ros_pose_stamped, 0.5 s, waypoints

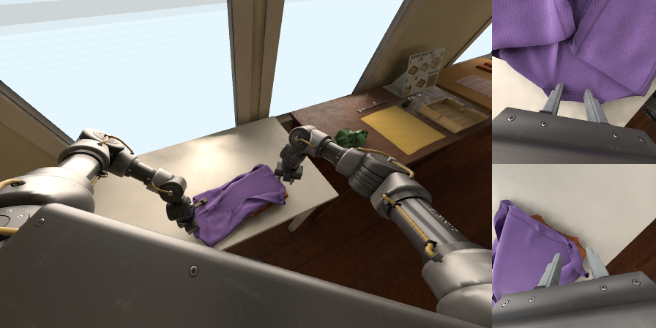R 544 -66 107, 6 -5 -100, -1 -100 5, 45. L 268 296 13, 0 0 -100, -71 -70 0, 40. Base. Head 14 54. Camera 121 17 788, 56 14 -81, 25 -97 0
right_pose: {position: {x: 0.5436, y: -0.0660, z: 0.1066}, orientation: {x: 0.999, y: -0.003, z: 0.030, w: 0.023}}
right_gripper: {position: 0.0451}
left_pose: {position: {x: 0.2678, y: 0.2963, z: 0.0135}, orientation: {x: -0.923, y: 0.385, z: 0.000, w: 0.001}}
left_gripper: {position: 0.0396}
base: {forward: 0.0000, left: 0.0000, turn_left: 0.000}
head: {pan: 0.249, tilt: 0.950}

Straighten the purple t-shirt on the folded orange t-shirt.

right_pose: {position: {x: 0.5115, y: -0.0683, z: 0.1068}, orientation: {x: 0.983, y: 0.180, z: 0.016, w: 0.014}}
left_pose: {position: {x: 0.2629, y: 0.3010, z: 0.0103}, orientation: {x: -0.923, y: 0.385, z: 0.003, w: 0.002}}
base: {forward: 0.0001, left: 0.0000, turn_left: 0.000}
